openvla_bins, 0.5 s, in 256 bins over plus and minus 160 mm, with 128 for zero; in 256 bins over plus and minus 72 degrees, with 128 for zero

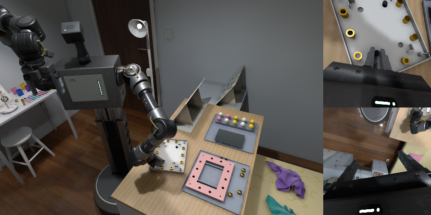R -482 -69 877, 6 81 59, 100 -5 -4, 110. L 1 348 1350, 47 31 83, 75 35 -56, 15. Base. Camera 1100, -6 -81 -59

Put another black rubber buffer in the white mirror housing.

128 128 128 128 128 128 255 128 128 128 128 128 128 70 128 128 128
